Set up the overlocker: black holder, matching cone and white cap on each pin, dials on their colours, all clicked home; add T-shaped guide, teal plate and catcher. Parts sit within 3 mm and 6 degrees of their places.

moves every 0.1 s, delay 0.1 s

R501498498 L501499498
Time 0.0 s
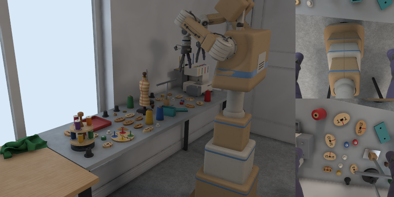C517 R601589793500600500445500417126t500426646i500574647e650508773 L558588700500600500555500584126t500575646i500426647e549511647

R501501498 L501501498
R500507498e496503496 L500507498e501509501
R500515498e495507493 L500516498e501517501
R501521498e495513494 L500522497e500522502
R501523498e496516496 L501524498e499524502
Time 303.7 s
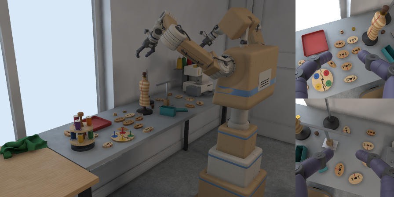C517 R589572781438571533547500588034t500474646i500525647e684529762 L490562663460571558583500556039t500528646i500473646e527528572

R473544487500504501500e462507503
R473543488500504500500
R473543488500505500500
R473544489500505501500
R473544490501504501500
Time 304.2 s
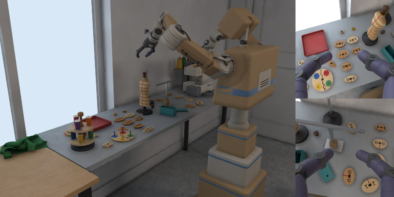C517 R573596774441572538554500584034t500474646i500525647e662534763 L490562663460571558583500556039t500528646i500473646e527528572

R472544492501504500500
R472543494500505500500
R472542497500505501500
R472541501501504501500
R473540504501503501500
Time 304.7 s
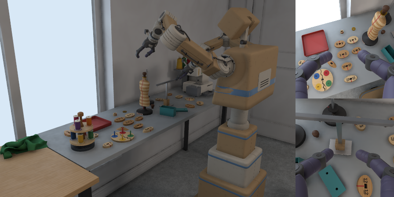C517 R555624770445571544562500578034t500474646i500525647e639548759 L489562663460571558583500556039t500528646i500473646e527528572

R478531507500502501500
R484522509500502500500
R492511507
hold
hold
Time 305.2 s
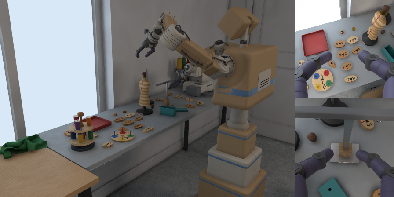C517 R544640773448571546566500575034t500474646i500525647e627561753 L489562663460571558583500556039t500528646i500473646e527528571

hold
hold
hold
R501498501
hold
hold
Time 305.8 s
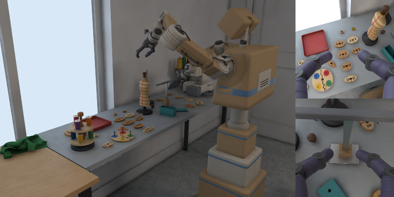C517 R544640773447571546566500575034t500474646i500525647e628561753 L489562663461571558583500556039t500528646i500473646e527528571

hold
R493500509
R485501518
R483501519
R486501515
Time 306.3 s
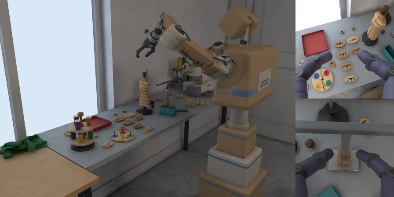C517 R539640778447571546566500575034t500474646i500525647e626563752 L489562663461571558583500556039t500528646i500473646e527528571

R492501509
hold
hold
hold
Rt500505500i500494500
hold
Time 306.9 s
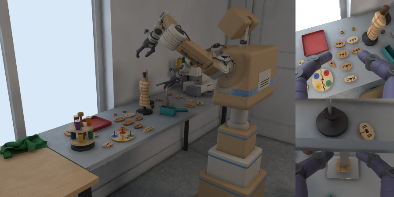C517 R536641782447571546566500575034t500474646i500525647e623566749 L489562663461571558583500556039t500528646i500473646e527528571

Rt500505500i500494500
Rt500505500i500494500
Rt500505500i500494500
Rt500505500i500494500
Rt500505500i500494499
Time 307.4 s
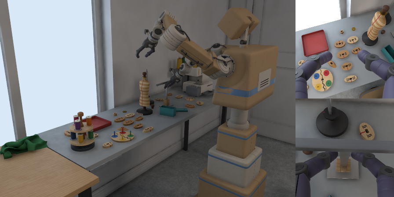C517 R536641782447571546566500575018t500482646i500517647e623566749 L489562663461571558583500556039t500528646i500473646e527528571

Rt500505500i500494499
Rt500501500i500498499
Rt500517491i500474486
Rt500532479i500454465
Rt500542467i500446446
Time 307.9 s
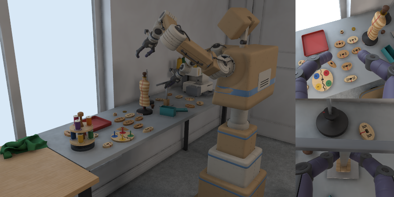C517 R536641782447571546566500575009t500486646i500512646e623566749 L489562663461571558583500556039t500528646i500473646e527528571

R502496500t500540469
R502486500i500446447
R502474499t500538470
R502465499t500538471
R503460499
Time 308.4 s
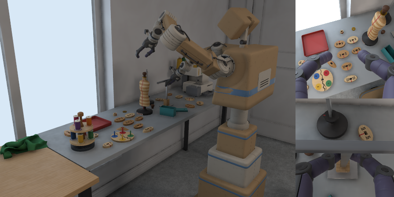C517 R536638782447571546566500575006t500489644i500512646e624562749 L489562663461571558583500556039t500528646i500473646e527528571

R512461495
R523461493
R528459498e524470511
R529457504500500500500e525470509
R528457509e527473508
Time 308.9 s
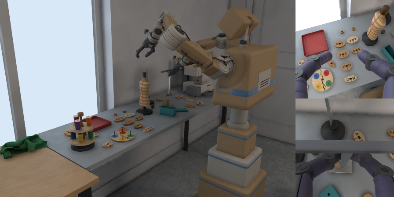C517 R542617780447571546566500575006t500489644i500512646e632547754 L489562663461571559583500556039t500528646i500473646e527528571

R526458513e527478507
R525458516e526480505
R525458518500500500500e525481503
R524458520
R524458522
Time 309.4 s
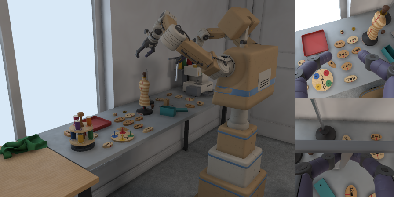C517 R556594786447571546565500576006t500489644i500512646e648533758 L489562663461571559583500556039t500528646i500473646e527528571

R524459522
R524461522
R525461524
R526466524
R524477522
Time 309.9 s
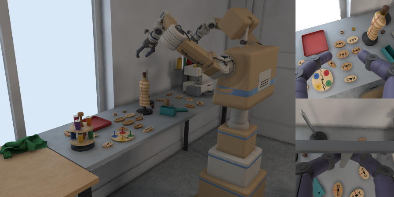C517 R570570800446571546565500576006t500489644i500512646e660526757 L490562663461571558583500556039t500528646i500473646e527528571

R520492518
R514507513
R507516506
R504513502
hold
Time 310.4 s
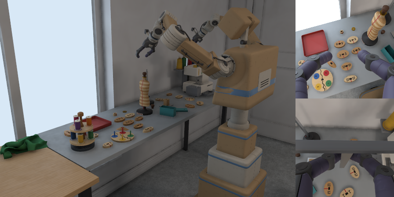C517 R578568809447571546565500576006t500489644i500512646e667527760 L490562663461571558583500556039t500528646i500473646e527528572

hold
hold
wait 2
R501499498
hold
hold
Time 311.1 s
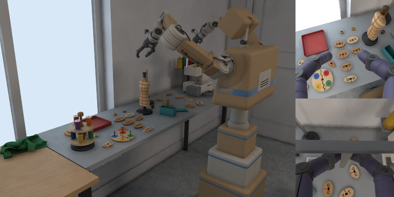C517 R578570809447571546566500576006t500489644i500512646e667528760 L490562663461571558583500556039t500528646i500473646e527528572

R501498499
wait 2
B501498500
B504491500
B507482500
Rt500537472i500446446 B511473500
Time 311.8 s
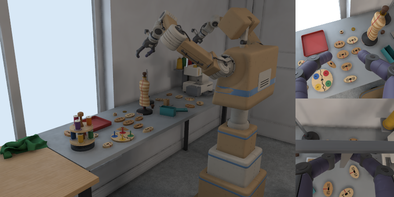C517 R579569809447571547566500576006t500489644i500512646e668527762 L490562664461571559583500556039t500528646i500473646e527528573

B515464500
B518456500
B520451500
B523445500
B525443499
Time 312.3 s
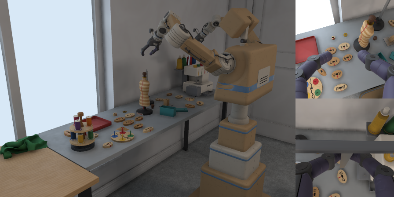C517 R585570829447571546566500575006t500489644i500512646e675528783 L496562683461571558583500556039t500528646i500473646e535528595

B526439499
B525438500
B525440500
B525441500
B523446500
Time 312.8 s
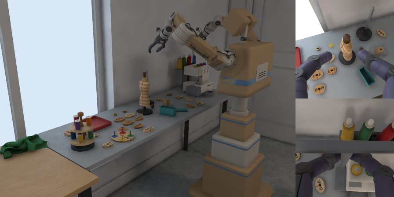C517 R598569866447571547566500575006t500489644i500512646e687527817 L509562720461571558583500556039t500528646i500473646e546528629

B520451500
B518457499
B515463500
B511473500
B507482500
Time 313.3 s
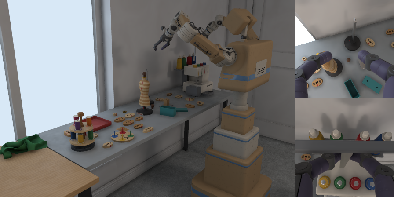C517 R607570891447571546566500575006t500489644i500512646e696527844 L517562746461571558583500556039t500528646i500473646e555528655

B504491500
hold
hold
hold
hold
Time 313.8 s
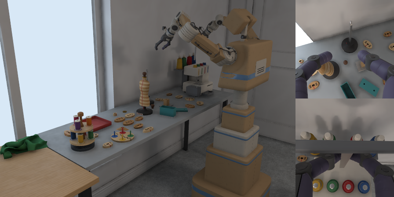C517 R608569897447571547566500575006t500489644i500512646e697527849 L519562752461571559583500556039t500528646i500473646e557528660

hold
hold
hold
R486500509501501499500
R471503520501502498500
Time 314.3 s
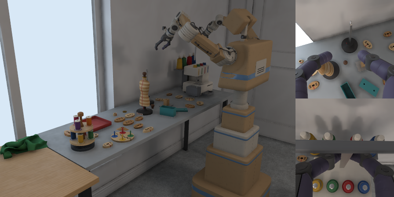C517 R608570897447571547566500575006t500489644i500512646e697528849 L519562752461571558583500556039t500528646i500473646e557528661

R468506521501503498500
R473507518501503499500
R481508514502502499500
R487509512
R492511508501501500500
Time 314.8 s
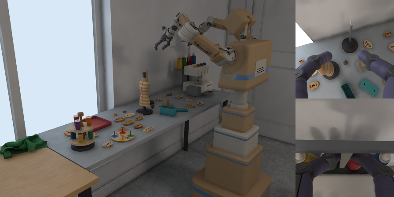C517 R594574908451572549569497573006t500489644i500512646e674532843 L519562752461571558583500556039t500528646i500473646e557528660

R496513504
R499512501
R502511500t500537473i500446445
R503511499
R502510499
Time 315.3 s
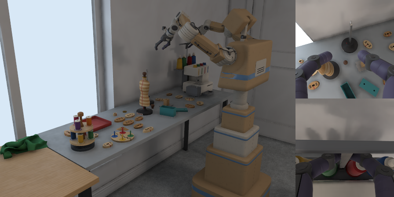C517 R590580911452572550569496572006t500489644i500512646e670536843 L519562752461571559583500556039t500528646i500473646e557528660

R502505499
hold
hold
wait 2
R503499499
hold
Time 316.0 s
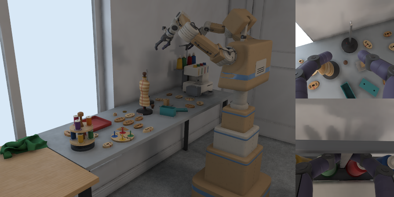C517 R590583911452572550569496572006t500489644i500512646e671537844 L519562752461571559583500556039t500528646i500473646e557528660

R503499499
hold
hold
R502506498
R502512498
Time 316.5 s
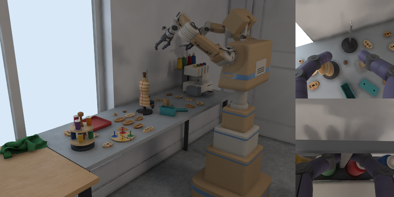C517 R591583911452572550569496572006t500489644i500512646e671537845 L519562752461571559583500556039t500528646i500473646e557528660

R503512499
R503510499
R502504499
R502501499
hold
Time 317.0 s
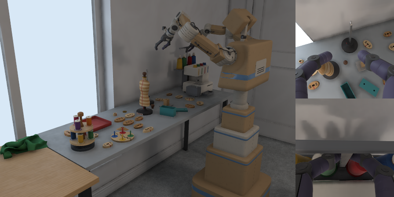C517 R591588910452571551569496572006t500489644i500512645e673539847 L519562752461571559583500556039t500528646i500473646e557528660

hold
R502500499t500535475i500447448
R502499499t500531480i500451457
Rt500526485i500455466
Rt500521490i500461474
R502499499t500516493i500468481
Rt500510496i500476487
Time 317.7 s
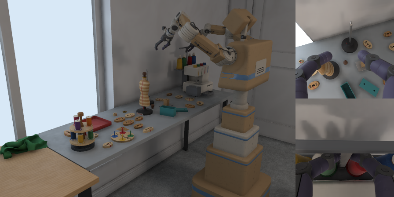C517 R591588910452572550569496572007t500488645i500512646e673539847 L519562752461571559583500556039t500528646i500473646e557528660

Rt500506498i500485493
Rt500503499i500495498
Rt500500499i500501500
Rt500498499i500503500
Rt500496499i500504500
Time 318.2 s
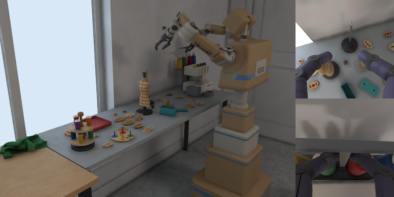C517 R591588910452572550569496572010t500486646i500513646e672539847 L519562752461571559583500556039t500528646i500473646e557528660

Rt500492500i500508500
Rt500494501
hold
R503498498
R508498493
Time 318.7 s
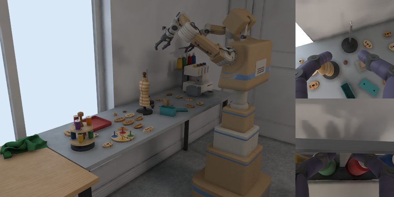C517 R591588910452572550569496572026t500478646i500521646e672539847 L519562752461571559583500556039t500528646i500473646e557528660

R514497488
R518497484
R518497483
R512498489
hold
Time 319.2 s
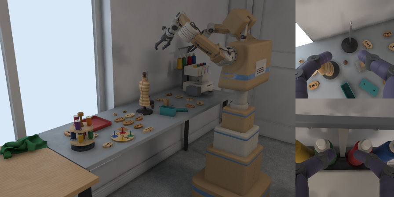C517 R597588904452571551569496572027t500478646i500522646e683536850 L519562752461571559583500556039t500528646i500473646e557528660

R501499499
hold
hold
hold
R509492491500498500500
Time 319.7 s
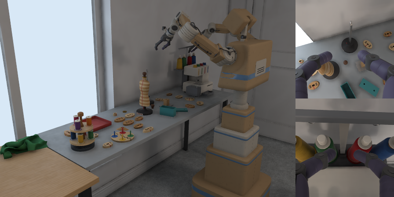C517 R598588903452572550569496572027t500478646i500522646e684536850 L519562752461571558583500556039t500528646i500473646e557528660

R518484483500496500500
R526477475499493501500
R530473469499491501500
R532471467499490501500
R533471466498489501500
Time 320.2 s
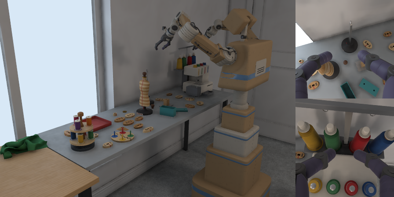C517 R608579893446571546562497578027t500478646i500522646e699531852 L519562752461571559583500556039t500528646i500473646e557528660

R533471467498489501500
R531472468498490501500
R526476473498492500500
R519481479499494499500
R510490488
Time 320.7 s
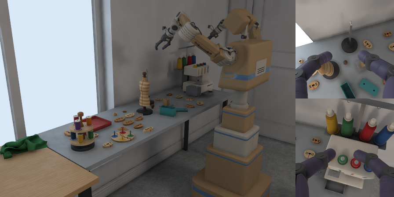C517 R624564876437570533547500589027t500478646i500522646e719530850 L520562752461571559583500556039t500528646i500473646e557528661

R504496495499499500500
hold
hold
hold
hold
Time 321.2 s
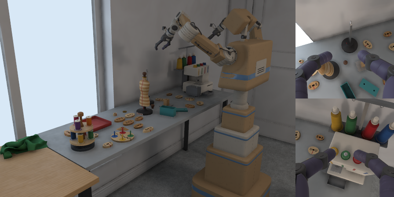C517 R627562873437571531544500590027t500478646i500522646e722530849 L519562752461571558583500556039t500528646i500473646e557528661

R500498499
hold
hold
hold
B499501499
B497504495
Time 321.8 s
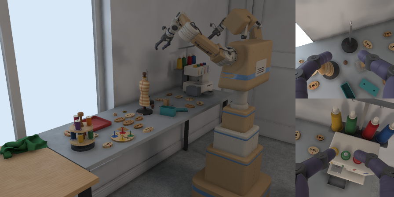C517 R626562873437571531544500590027t500478646i500522646e721529849 L519562752461571558583500556039t500528646i500473646e557528661

B493509490
B489515485
B485520479
B482525474
B479529470
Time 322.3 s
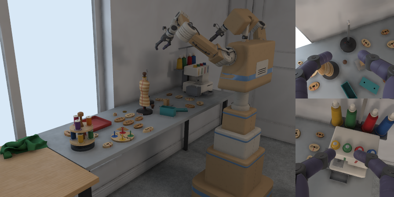C517 R634562866438571535549500587027t500478646i500522646e726529838 L520562751464571561586500551039t500528646i500473646e553528658

B476533466
B474536462
B472540458
B469544455
R499498498 B467547452
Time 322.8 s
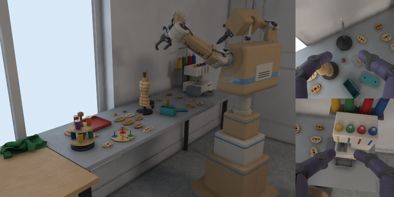C517 R650562845444571543561500579027t500478646i500522646e737530806 L521562748473571565593500538039t500528646i500473646e541528651

B467548451
B466549449
B464551447
B464552447
B464553447
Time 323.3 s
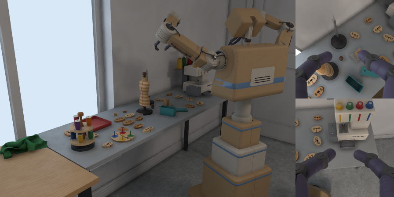C517 R667562813453571553575500566027t500478646i500522646e745529759 L522562743486571569598500519039t500528646i500473646e522528644

B465550449
B466549449
B467548450
B468545453
B469544455
